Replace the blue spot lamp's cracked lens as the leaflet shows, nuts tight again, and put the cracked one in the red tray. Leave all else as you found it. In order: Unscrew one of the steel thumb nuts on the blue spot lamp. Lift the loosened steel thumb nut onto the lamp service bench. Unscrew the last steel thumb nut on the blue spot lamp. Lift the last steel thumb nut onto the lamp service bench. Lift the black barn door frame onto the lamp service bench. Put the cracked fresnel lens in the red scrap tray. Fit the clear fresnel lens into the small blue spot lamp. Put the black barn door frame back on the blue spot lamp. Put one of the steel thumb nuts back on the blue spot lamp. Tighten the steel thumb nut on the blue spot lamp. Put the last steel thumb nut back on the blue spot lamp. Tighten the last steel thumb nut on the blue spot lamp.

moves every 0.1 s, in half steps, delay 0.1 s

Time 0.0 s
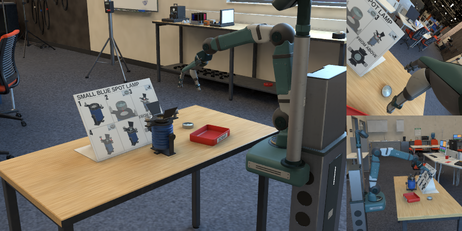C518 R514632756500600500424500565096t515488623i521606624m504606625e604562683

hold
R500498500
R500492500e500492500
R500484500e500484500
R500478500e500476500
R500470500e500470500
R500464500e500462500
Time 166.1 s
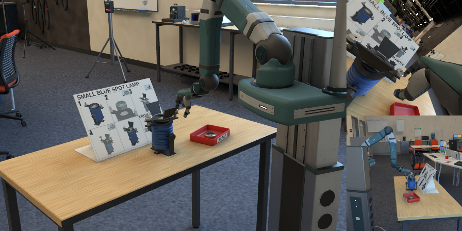C518 R504644701483595524446470579027t515519624i514578626m506543574e538515659

R486502471500494500500i501494499
R474502479500492500500i502496500
R465502487500492500500
R466500502500494500500i501502501
R469500513500496500500i500504501
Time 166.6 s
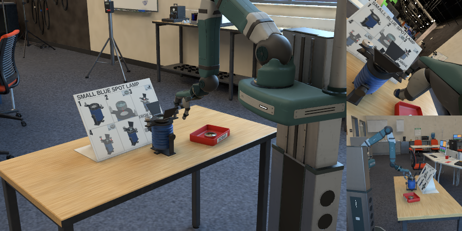C518 R501644695482596523442471576022t515519624i516568624m506543574e535515657

R477502522i500507501
R486502530500502500500i499510502
R499500534500504500500i498511502
R509500532500506500500i498511501
R509500522i498506500
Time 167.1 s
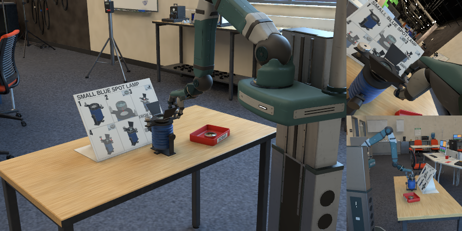C518 R497645701482596523442471576026t515519624i516576626m506543574e535516658

R499498513i499501500
Ri499497500
Ri500495499
R500500500
hold
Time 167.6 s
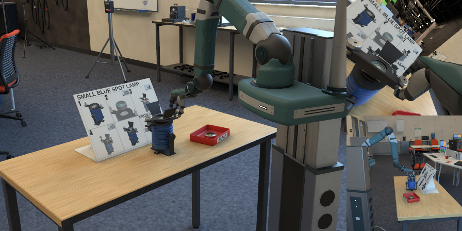C518 R497645704483596523443471577025t515519624i515575625m506543574e536516658

Ri500499500
hold
R499500499507490490500
R496498499520470469500
R493496499530454452500
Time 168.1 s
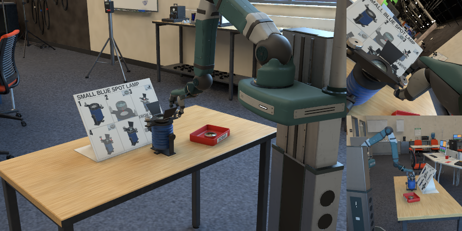C518 R497645704487596526437472572025t515519624i515574625m506543574e535515657

R491496498536442443500
R493498496536440443500t500504500i500496500
R493498496533444449500
R496498499522462464500t500504500i500496500
R500498500506484484500t500504500i500496500
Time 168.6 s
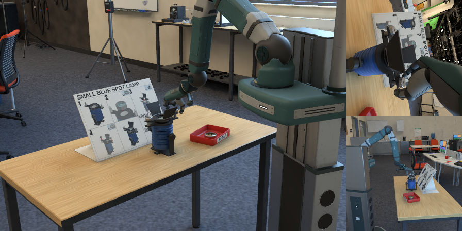C518 R496643704511583555403496525020t515522624i515571625m506543574e534513654

R500498500496500496500t500504500i500496500
R500500500493504502500t500504500i500496500
R499500501493506502500t500504500i500495500
R499500501493506502500t500504500i500495500
R502498504483516506500t500504500i500495500
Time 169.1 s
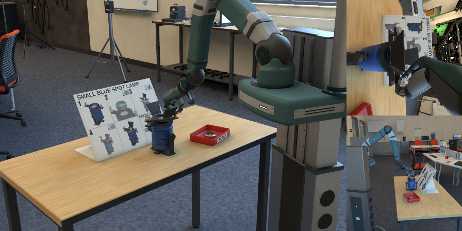C518 R496643705514584552403500525013t515527624i515566625m506543574e534512654

R502496507465536514500t500504499i500496499
R501496511452558523500t502511497i502487496m500500497
R502496513446572532500t502519494i503480493
R506496511449582541500t502521493i503479492m500500497
R509498508457588547500t502522493i503479493m500500497
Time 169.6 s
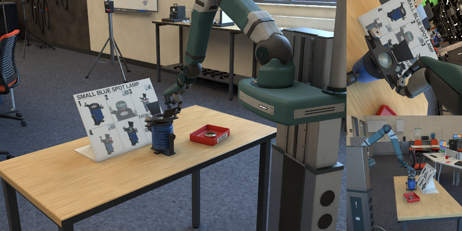C518 R496643705509599512425499567010t515528624i515564625m506543572e538510655

R512500505466588555500m500500497
R511502502474586561500t503522493m500500497
R513504498482576565500m500500497
R511504497492564565500
R508504497498544552500t503511497i502489497m500500499
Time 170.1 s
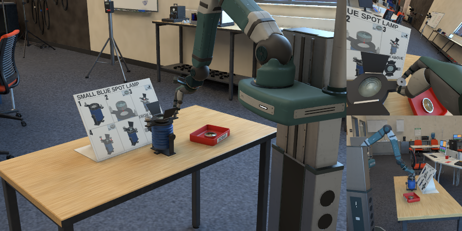C518 R497643705456590497493499600010t513529624i515564625m506544567e539514659

R507502498500524530500t501500500i500499500m500500502
R500500500501500499500t500497500i500502500m500500502
R494498503500474467500t500496500i500504500
R490496505502454448500t500496500i500504500
R489494503507442442500i500503500
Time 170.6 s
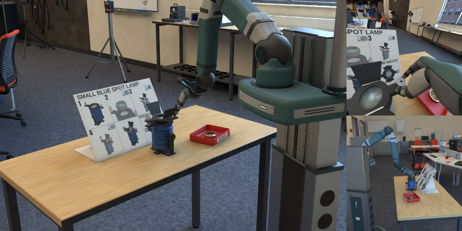C518 R497643705449586501500499600014t513526624i515566626m506544569e539515659

R489494501514432443500t501499500m500500501
R490496499520426445500i500501500m500500502
R491498495529422451500m500499503
R493500493535420456500t501500500m500499503
R494500492541422461500m500500502
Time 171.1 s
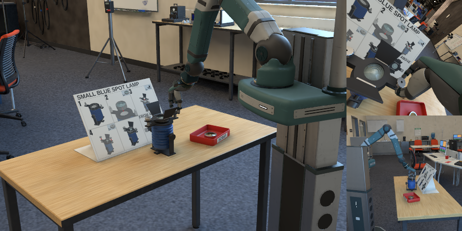C518 R497643705500600501440499580018t514524624i515570626m506543570e538510655

R494502489547428467500t501500500m500500502
R498504487550434472500m500501502
R501506487553444478500
R502504491539462487500t500505500i500494500
R500502497515486495500
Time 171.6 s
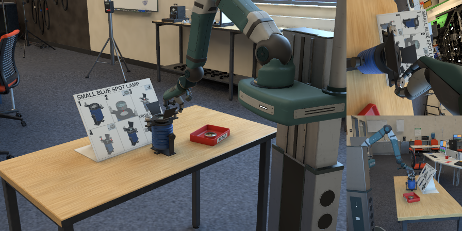C518 R496643705514586549404500528018t515523624i515570626m506543574e534512654

R499500499500500500500i500494499
R500500500493504502500t500499500i500497499
R500500500493506502500t501508498i501490497m500500499
R500500500493506502500t502516496i503482495m500500497
R500498503483516506500t503522493i504477492
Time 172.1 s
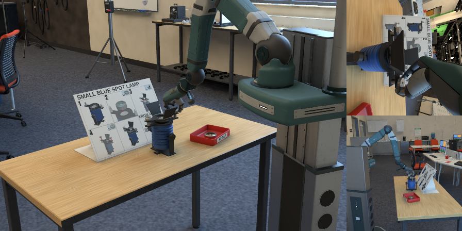C518 R496643704513584553403500525013t514527624i515565625m506544574e534512654

R502496507464538513500m500500497
R502496510449558524500t504522493m500500497
R502496510446574532500i503478492m500500497
R505496507449582541500m500500497
R507498507457588547500m500500497
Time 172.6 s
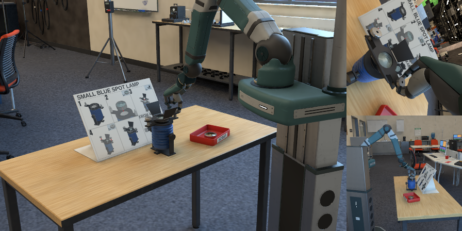C518 R496643705512598517420499560011t513528624i516564625m507544569e537510654

R510500504466590555500
R513502501473586562500t507521493m500500497
R513504498482578565500
R510504495492566565500
R506504497497546551500t508520494m500501498
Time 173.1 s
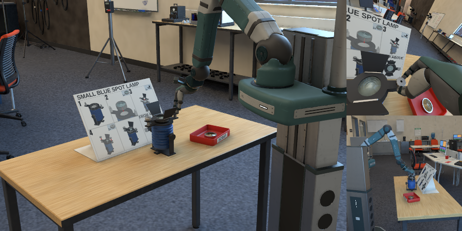C518 R498643705456590497493499600010t511529623i515564625m507544565e539514659

R501502499500522527500
hold
hold
R496500502500502503500t507515496i503484495
R496500502501500501500t502505499i501494499
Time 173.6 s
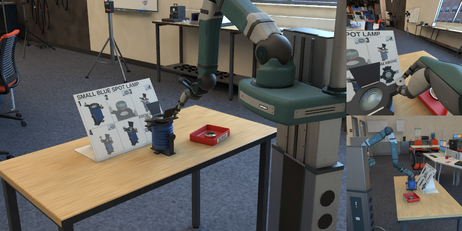C518 R498643705441581504507500600010t512530623i515564625m507545563e538516660

R492498503501484482500t500499500i500501500
R487496505501464457500t500497500i500503500
R487494505505448445500t500496500i500504500
R489494503510438442500
R489496501519428444500
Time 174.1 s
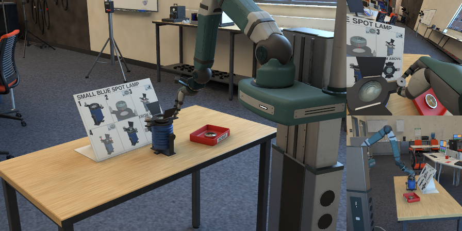C518 R497643705469595494479499598016t511526624i515568626m507545563e539511657

R489496498526424448500t502499500m500499505
R491498495532422453500t503499501i500501500m500500506
R492500490536422457500m500500506
R494502489544424464500t502499501m499500506
R497502489550430469500
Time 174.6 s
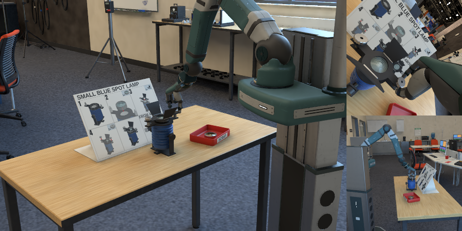C518 R496643705512598517420499560018t514524624i515570626m507544569e537510654

R499504489553440475500t501500500m500499504
R501506490549452482500t501506500i500494500
R500504494528474490500m500500502
R500500497506494497500i500493500
R500500500494504500500t500500499i500493500
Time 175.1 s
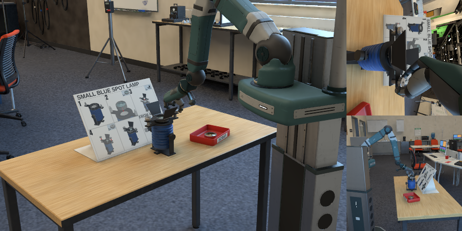C518 R496643704513582556402500522012t515527625i515566626m506543574e534513654

R500500500493506502500t500508498i501491497m500500499
R500500500493506502500t502516495i503483494m500500497
R501498501490510505500t502523493i504477491
R500496506474526511500i504478492m500500497
R500496508457546518500m500500497
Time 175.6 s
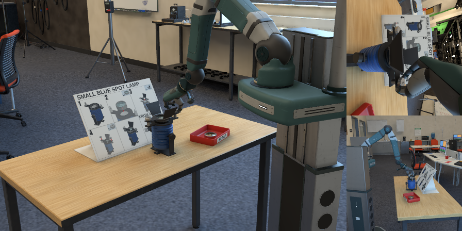C518 R496643705514587548404499529010t514529624i515564625m506544572e535512654

R503494511447566528500t504522493m500500497
R505496510448578536500m500500497
R508498510454586545500
R510498507461588551500t507522493m500500497
R513500504469586558500
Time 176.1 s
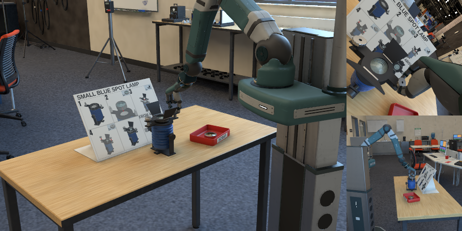C518 R496643705501600503437499578010t511529624i517563626m506544568e538510655

R514502502477582563500
R514504499487570564500t512522493m500500497
R514506497494556560500
R510504498499534540500
Rt514521493m500501499
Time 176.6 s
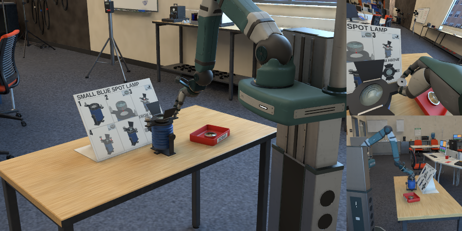C518 R497643705447585501502500600009t508530623i517564626m506544564e539515659

hold
Rt516521493
Rt512515496i501482494
R504500504t504505499i500494498
R504496504t500499500i500501500
R504476504t500497500i500503500
R503456503t500495500i500504500
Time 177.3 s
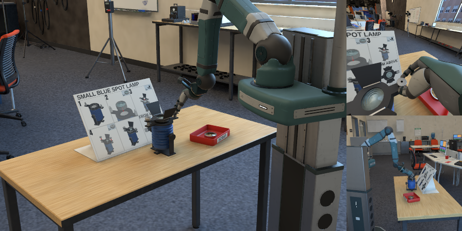C518 R497641705441581504507500600013t507528623i518567626m506545563e539514659

R506446500506496497500t504490500i499509499m500499505
R505446494510490492500t505493501i498505499m500500506
R505446491515486489500t506484501i498514499m500500506
R506446487521482486500t504476501i499523500m500500506
R506448484523478483500t503469499i500528499m500499505
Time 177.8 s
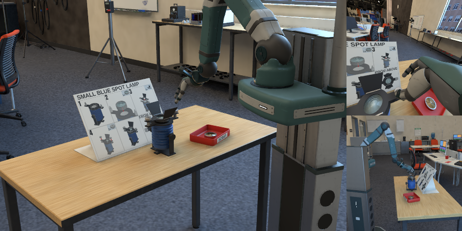C518 R499628704446584507499491600031t513516624i516579625m506544569e543505653

R505452483523478483500i500522498m500499504
R506458484523480483500
R506462484523480483500
R505464486523480483500
R505466483525480482500
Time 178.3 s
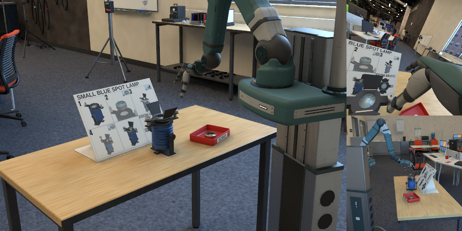C518 R502616700459589518475470592071t515488623i516605624m506543574e549495643

R505470483525480482500
R505472483525482482500
R506474484525482482500
R506478484523484483500
R505484486521486486500
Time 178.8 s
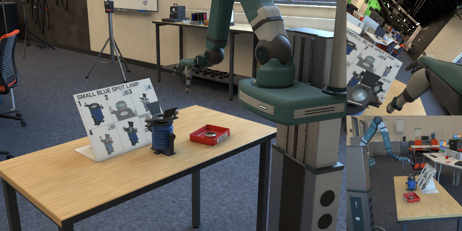C518 R504608696469589533454456577071t515488623i516605624m506543574e552490637

R504490490515490489500
R501494496508494494500
hold
hold
hold
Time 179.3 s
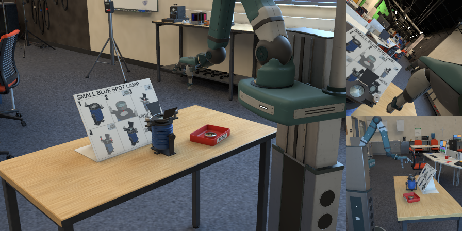C518 R504607695472588538448453571071t515488623i516605624m506543574e553489636

hold
hold
hold
hold
hold
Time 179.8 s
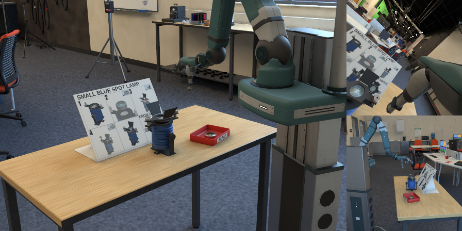C518 R504607695472588538448453571071t515488623i516605624m506543574e552489636

hold
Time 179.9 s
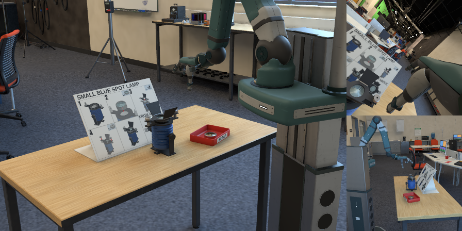C518 R504607695472588538448453571071t515488623i516605624m506543574e553489636

hold
hold
hold
hold
hold
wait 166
done
